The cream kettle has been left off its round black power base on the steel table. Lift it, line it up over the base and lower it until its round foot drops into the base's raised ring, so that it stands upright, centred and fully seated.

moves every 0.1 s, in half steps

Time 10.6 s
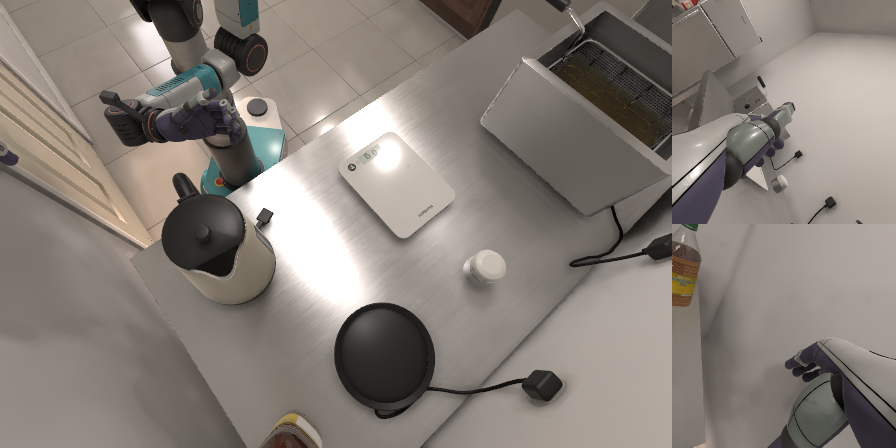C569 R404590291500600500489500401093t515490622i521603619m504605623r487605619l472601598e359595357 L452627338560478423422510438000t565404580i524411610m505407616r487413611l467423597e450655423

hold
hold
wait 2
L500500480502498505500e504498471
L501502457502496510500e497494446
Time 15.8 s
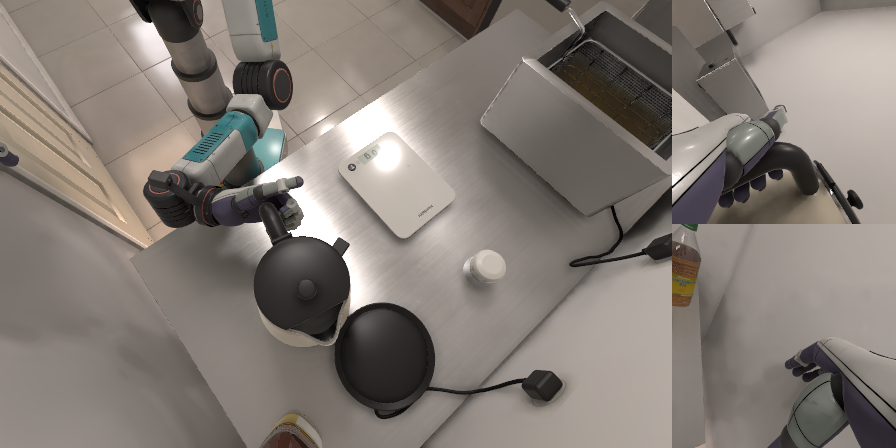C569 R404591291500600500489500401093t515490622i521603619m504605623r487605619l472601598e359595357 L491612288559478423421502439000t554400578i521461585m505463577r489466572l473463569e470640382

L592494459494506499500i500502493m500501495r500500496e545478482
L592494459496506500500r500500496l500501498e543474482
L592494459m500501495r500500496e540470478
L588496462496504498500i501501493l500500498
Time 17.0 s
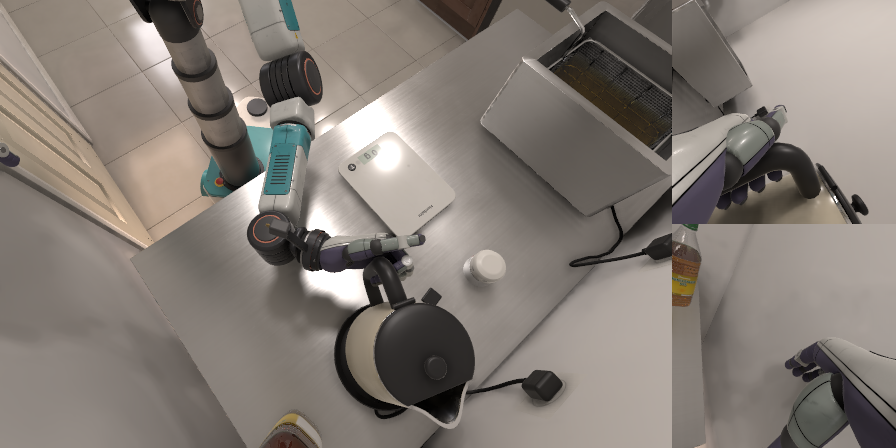C569 R404591291500600500489500401093t515490622i521603619m504605623r487605619l472601598e359595357 L528613269553478418417503445000t554400578i521462583m505464576r489468569l473465566e484629373

L498492504491500500500i501501493
Lr500500496l500500498
hold
L498490504492500499500
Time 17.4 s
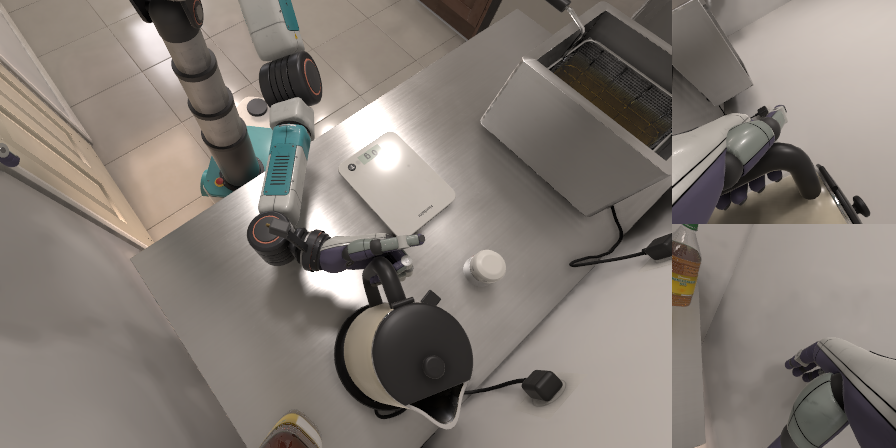C569 R404591290500600500489500401093t515490622i521603619m504605623r487605619l472601598e359595357 L528614269553477419416502445000t554400578i521463583m505464576r489468569l473465566e484629373

Ll500500498
L498496504
L498510504494500499500r500500496
L500518504492500499500m500500494l500500498
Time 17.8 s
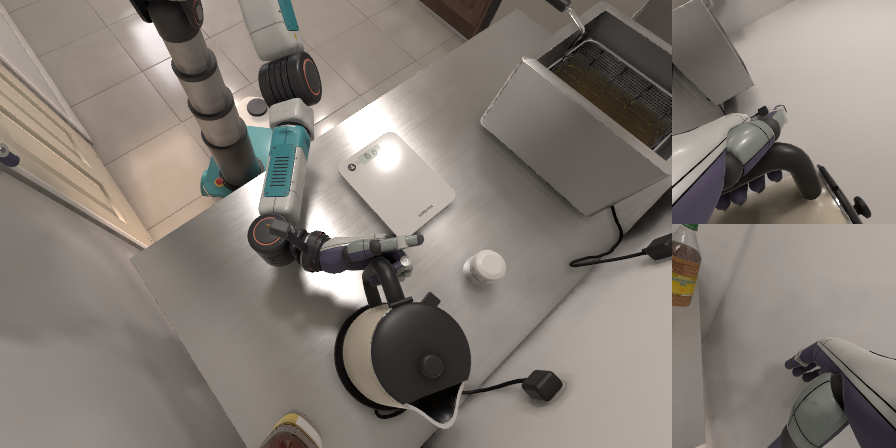C569 R404591291500600500489500401093t515490622i521603619m504605623r487605619l472601598e359595357 L528615269553475419416501445000t554400578i521463583m505465576r489468569l473465565e484629373

L500516504
L498506504
L498496504494500499500i501501493l500500498
L498490504
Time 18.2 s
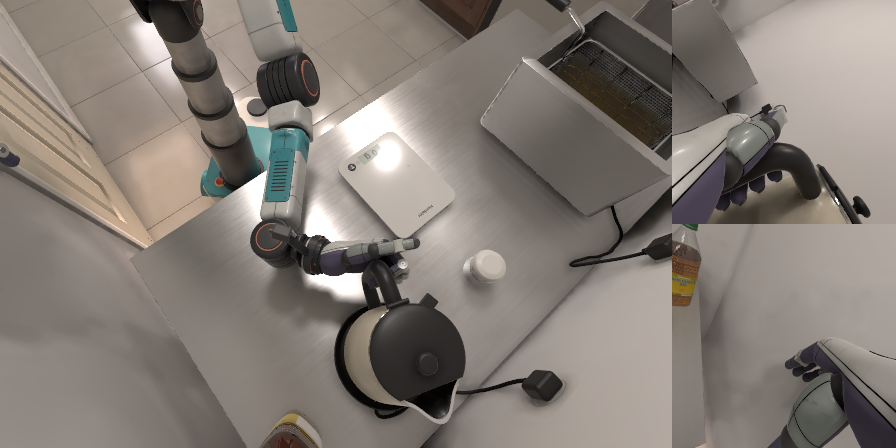C569 R404591291500600500489500401093t515490622i521603619m504605623r487605619l472601598e359595357 L528619269553474419416501445000t554400578i521463583m505465575r489468569l473466565e483629373

hold
Lr500500496l500500498
hold
hold
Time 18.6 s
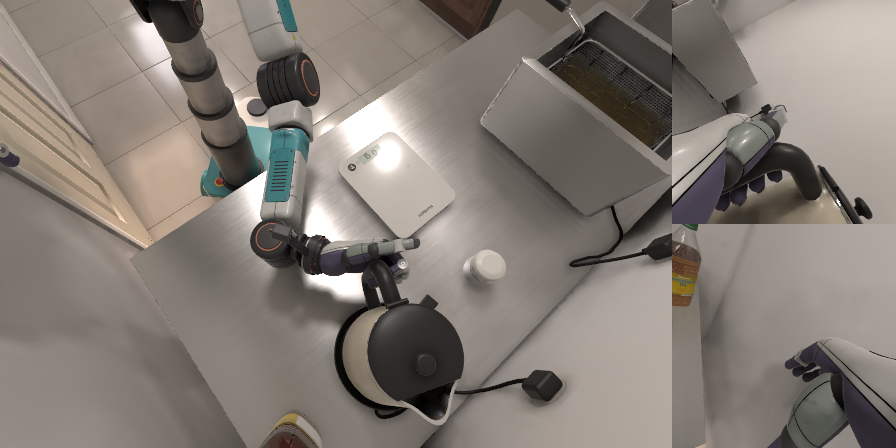C569 R404591290500600500489500401093t515490622i521603619m504605623r487605619l472601598e359595357 L528619269553474419416501445000t554400578i521463582m505465575r489468568l473466565e483629373

L498488506l500500498
L497486507
hold
hold
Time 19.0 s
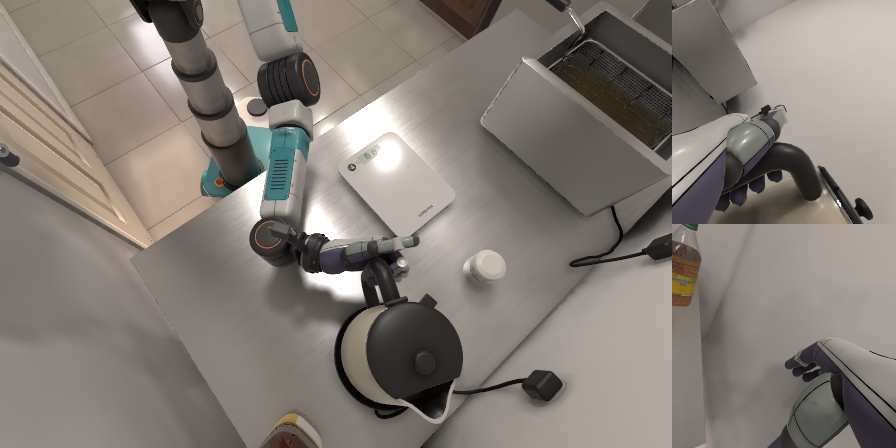C569 R404591291500600500489500401093t515490622i521603619m504605623r487605619l472601598e359595357 L528618270553474419416501445000t554400578i521463582m505465575r489468568l473466564e483630373

Ll500500498
Lm500500494
L499492502
L501498503492500499500
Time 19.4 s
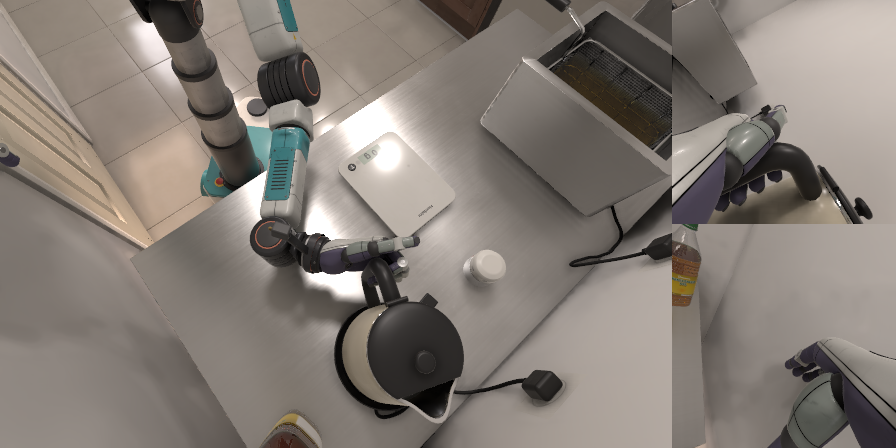C569 R404591291500600500489500401093t515490622i521603619m504605623r487605619l472601598e359595357 L528618270553474419417501445000t554400578i521463582m505465575r489468568l473466564e483630373

L499504502
L499506502i500501493
L498504504r500500496
L498502504
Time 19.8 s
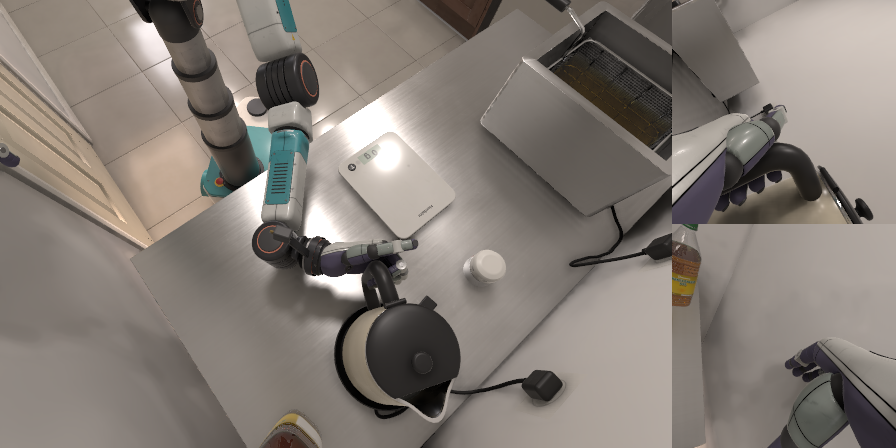C569 R404591290500600500489500401093t515490622i521603619m504605623r487605619l472601598e359595357 L528621270553473419416501445000t554400578i521463582m505465575r489468568l473466564e483629373

L498500504
Li501501493
hold
hold
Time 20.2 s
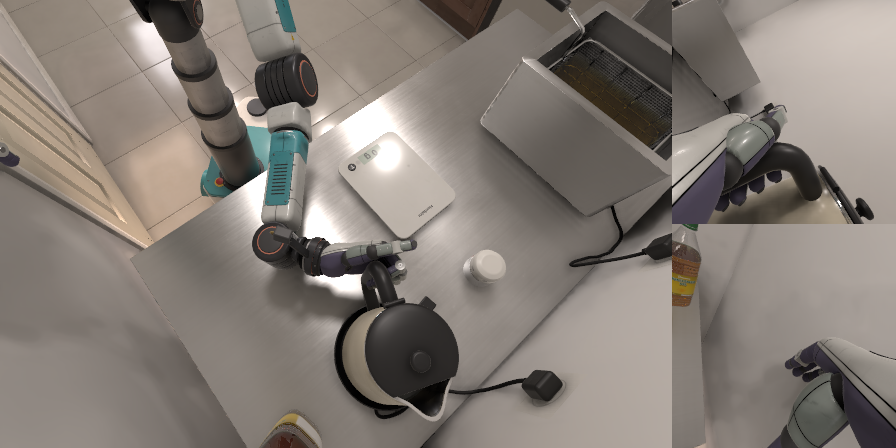C569 R404591291500600500489500401093t515490622i521603619m504605623r487605619l472601598e359595357 L528622270553473419416501445000t554400578i521464582m505465575r489469568l473466564e482629373

L498498504501500498500i501500496m500500498r500500499l500500501
Lt503501501i501489512m500490519r500490520l499494513
Lt507503501i501463526m500465536r499466538l496472529
Lt508504502i500456523m500447536r497449537l495460528
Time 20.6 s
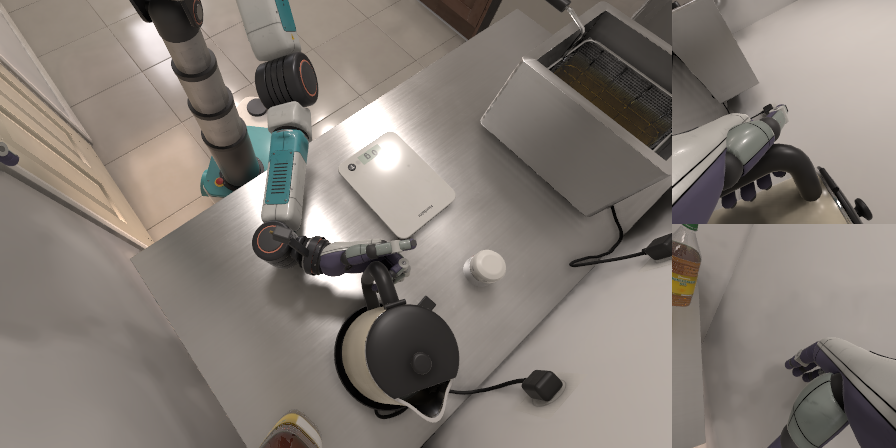C569 R404590291500600500489500401093t515490622i521603619m504605623r487605619l472601598e359595357 L528622270552473419417503445000t557401579i521450596m505454595r489458590l472458580e482629373

Lt507503501i501462513m500455520r497457521
Li502481504m500475506
Li502491501m500490501r499491501l499493501
hold
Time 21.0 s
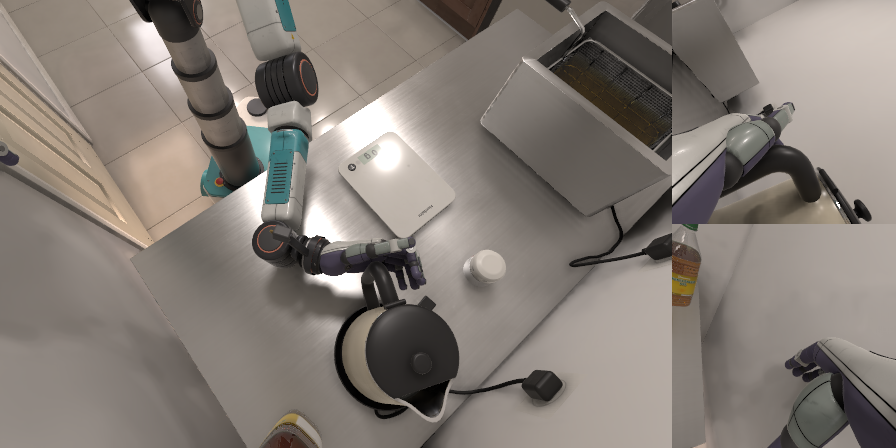C569 R404591291500600500489500401093t515490622i521603619m504605623r487605619l472601598e359595357 L528622270552473419416502445000t564404580i523413610m505409616r486415611l468425596e482630373

L499500508r500498500e508502506
L496500529e517516527
R501498503 L493498547e519528546
L489496556
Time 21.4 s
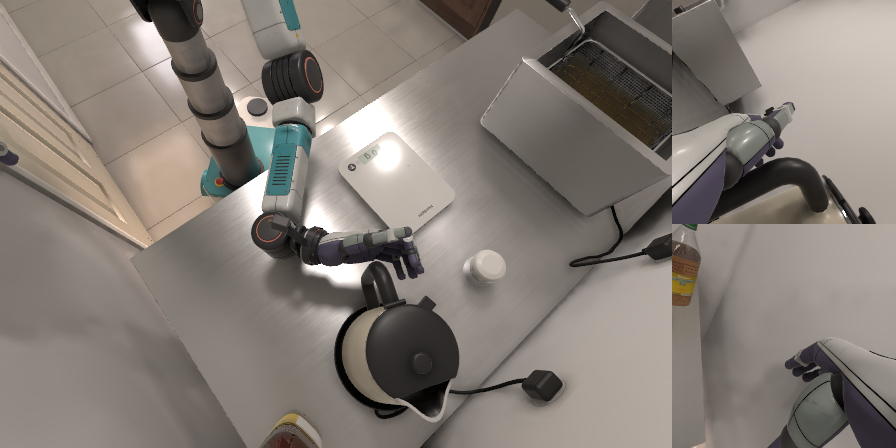C569 R404591291500600500489500401093t515490622i521603619m504605623r487605619l472601598e359595357 L527622276552473419416502445000t564404580i524411609m505407616r486413611l468424596e485633379

R500498500 L489494561
R500498500 L487490564
L484482572
L479476574e523522562
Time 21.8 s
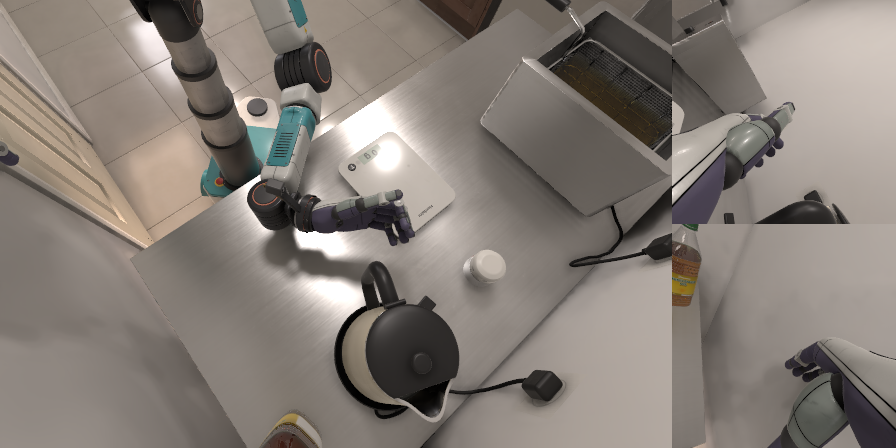C569 R404590291500600500489500401093t515490622i521603619m504605623r487605619l472601598e359595357 L524620290552474419416502445000t564404580i524411609m505407616r486413611l468424596e490640393

L481478568e522516555
L486482553e514510543
L489486535
L495494515
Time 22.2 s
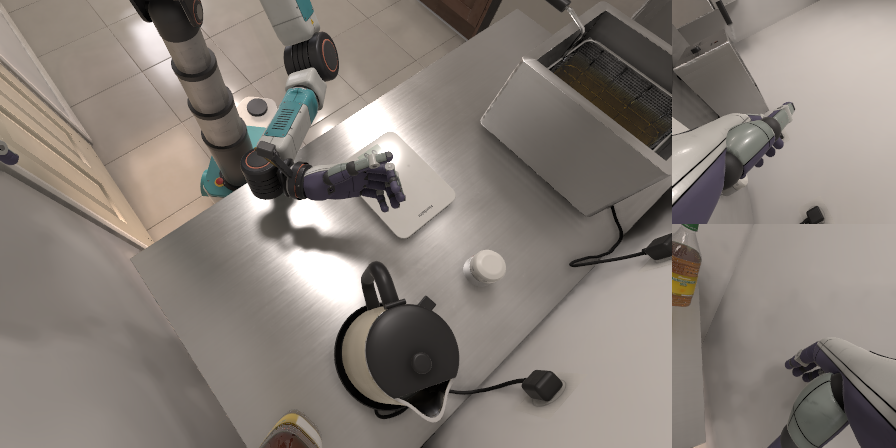C569 R404590291500600500489500401093t515490622i521603619m504605623r487605619l472601598e359595357 L521616302552473419416502445000t564404580i524411609m505407616r486413611l468424596e493643402

R500500500
hold
hold
hold
hold
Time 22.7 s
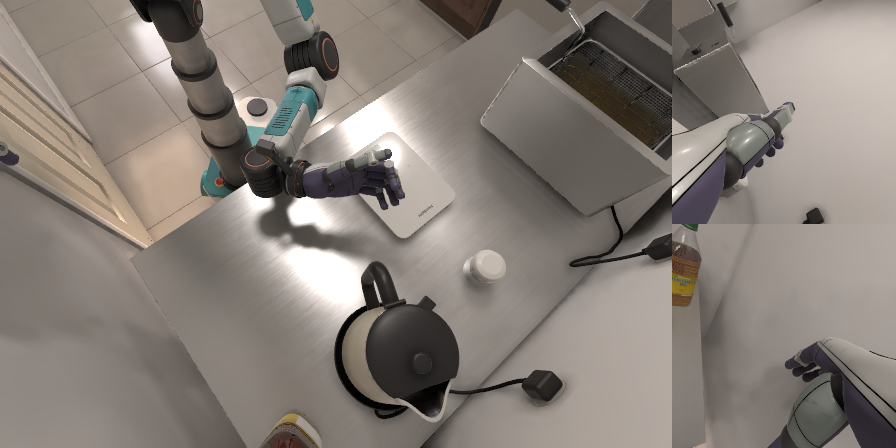C569 R404590291500600500489500401093t515490622i521603619m504605623r487605619l472601598e359595357 L521616302552473419417502445000t564404580i524411609m505407616r486413611l468424596e493643403

L501500498
L501502498
hold
hold
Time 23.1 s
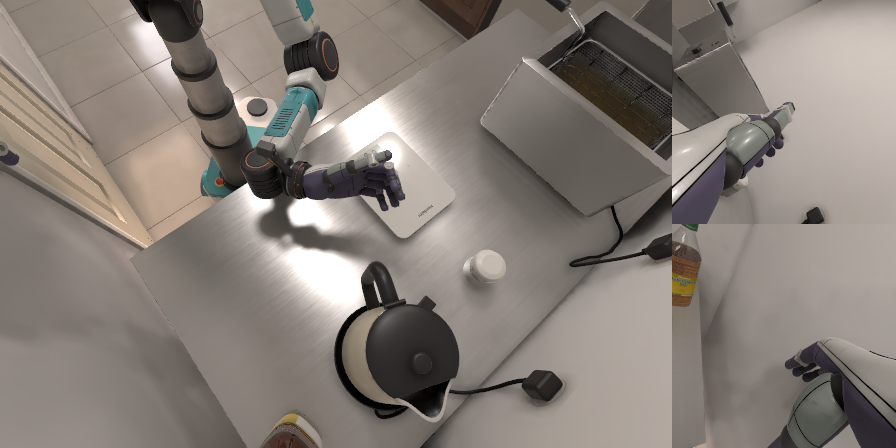C569 R404590291500600500489500401093t515490622i521603619m504605623r487605619l472601598e359595357 L521616302552473419416502445000t564404580i524411609m505407616r486413611l468424596e493643402

L500500500
hold
hold
hold
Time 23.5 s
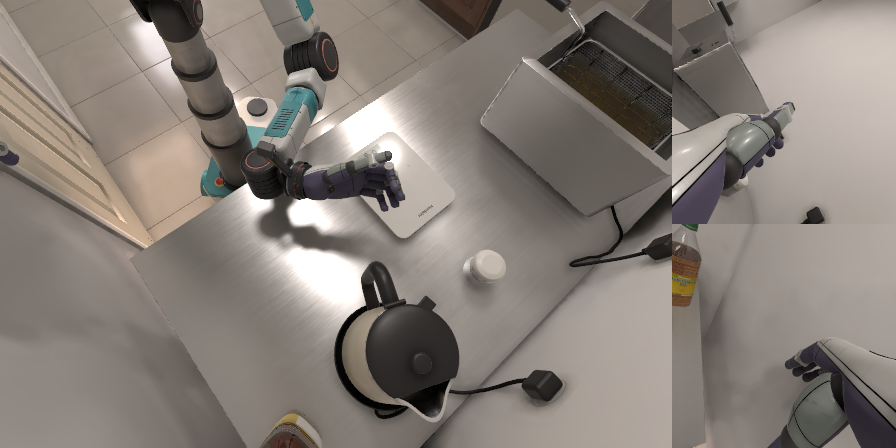C569 R404590291500600500489500401093t515490622i521603619m504605623r487605619l472601598e359595357 L521616302552473419416502445000t564404580i524411609m505407616r486413611l468424596e493643402

hold
hold
hold
hold
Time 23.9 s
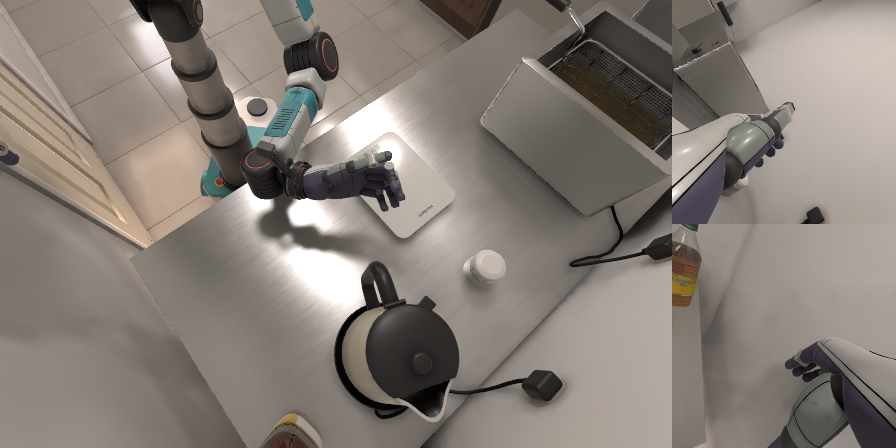C569 R404590291500600500489500401093t515490622i521603619m504605623r487605619l472601598e359595357 L521616302552473419416502445000t564404580i524411609m505407616r486413611l468424596e493643402

done
